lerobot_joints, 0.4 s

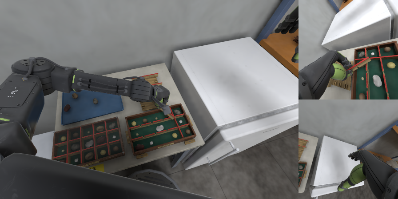R joints 95 58 -59 112 -104 98 -131, 471 -260 443, 0 0 -100, 100 0 0, 96, tips 15 -12 123, 21 106 124, 4 106 125, -13 107 122, -28 104 102. L joints 69 34 -99 110 33 -56 62, 442 33 93, 0 1 -100, -85 53 1, 0, tips 15 -38 125, 24 -53 126, 6 -53 125, -10 -42 59, -22 -40 53. Torso joints 462. Base. Head 12 56. Camera 93 13 659, 54 11 -83, 20 -98 0
{"right_j1.pos": 94.6, "right_j2.pos": 58.1, "right_j3.pos": -59.4, "right_j4.pos": 112.2, "right_j5.pos": -104.5, "right_j6.pos": 98.2, "right_j7.pos": -131.4, "right_grip.pos": 100, "right_thumb_x.pos": 14.9, "right_thumb_y.pos": -12.0, "right_thumb_z.pos": 123.1, "right_index_x.pos": 21.1, "right_index_y.pos": 105.6, "right_index_z.pos": 124.2, "right_middle_x.pos": 3.9, "right_middle_y.pos": 106.3, "right_middle_z.pos": 125.3, "right_ring_x.pos": -12.6, "right_ring_y.pos": 106.7, "right_ring_z.pos": 121.6, "right_little_x.pos": -28.2, "right_little_y.pos": 104.4, "right_little_z.pos": 102.2, "left_j1.pos": 69.2, "left_j2.pos": 33.7, "left_j3.pos": -98.8, "left_j4.pos": 110.5, "left_j5.pos": 33.4, "left_j6.pos": -56.2, "left_j7.pos": 61.8, "left_grip.pos": 0, "left_thumb_x.pos": 15.5, "left_thumb_y.pos": -37.8, "left_thumb_z.pos": 124.5, "left_index_x.pos": 23.8, "left_index_y.pos": -53.0, "left_index_z.pos": 125.8, "left_middle_x.pos": 5.8, "left_middle_y.pos": -53.4, "left_middle_z.pos": 125.1, "left_ring_x.pos": -9.9, "left_ring_y.pos": -41.7, "left_ring_z.pos": 59.0, "left_little_x.pos": -21.5, "left_little_y.pos": -40.2, "left_little_z.pos": 53.5, "t1.pos": 462.3, "forward.pos": 0.0, "left.pos": 0.0, "turn_left.pos": 0.0, "pan.pos": 11.7, "tilt.pos": 56.1}

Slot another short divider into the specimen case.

{"right_j1.pos": 94.6, "right_j2.pos": 58.1, "right_j3.pos": -59.4, "right_j4.pos": 112.2, "right_j5.pos": -104.5, "right_j6.pos": 98.2, "right_j7.pos": -131.4, "right_grip.pos": 100, "right_thumb_x.pos": 14.9, "right_thumb_y.pos": -12.0, "right_thumb_z.pos": 123.1, "right_index_x.pos": 21.1, "right_index_y.pos": 105.6, "right_index_z.pos": 124.3, "right_middle_x.pos": 3.9, "right_middle_y.pos": 106.3, "right_middle_z.pos": 125.3, "right_ring_x.pos": -12.6, "right_ring_y.pos": 106.7, "right_ring_z.pos": 121.6, "right_little_x.pos": -28.2, "right_little_y.pos": 104.3, "right_little_z.pos": 102.2, "left_j1.pos": 71.0, "left_j2.pos": 33.8, "left_j3.pos": -102.2, "left_j4.pos": 112.8, "left_j5.pos": 38.1, "left_j6.pos": -47.9, "left_j7.pos": 48.8, "left_grip.pos": 0, "left_thumb_x.pos": 15.4, "left_thumb_y.pos": -43.1, "left_thumb_z.pos": 122.3, "left_index_x.pos": 22.9, "left_index_y.pos": -49.9, "left_index_z.pos": 124.4, "left_middle_x.pos": 5.6, "left_middle_y.pos": -50.7, "left_middle_z.pos": 123.7, "left_ring_x.pos": -10.1, "left_ring_y.pos": -41.1, "left_ring_z.pos": 59.7, "left_little_x.pos": -20.8, "left_little_y.pos": -40.2, "left_little_z.pos": 54.2, "t1.pos": 462.3, "forward.pos": 0.1, "left.pos": 0.2, "turn_left.pos": 0.0, "pan.pos": 11.7, "tilt.pos": 56.1}
